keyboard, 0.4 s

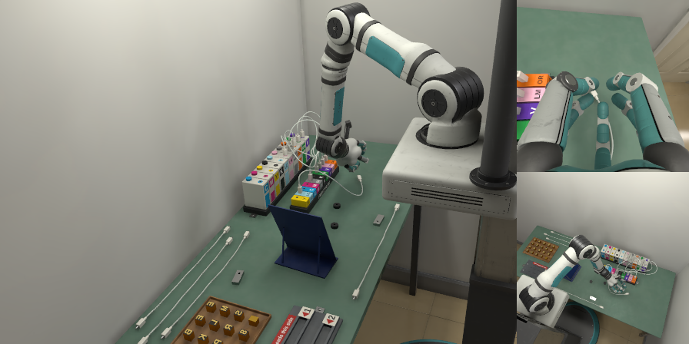R 279 851 1612, 48 58 66, 32 58 -75, 28, tips 0 -22 147, 21 -7 147, 13 18 147, -13 18 147, -21 -7 146. Base. Camera 1775, -5 48 88, 99 10 0

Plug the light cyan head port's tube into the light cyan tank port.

> d4 s6 k6 q14 l4
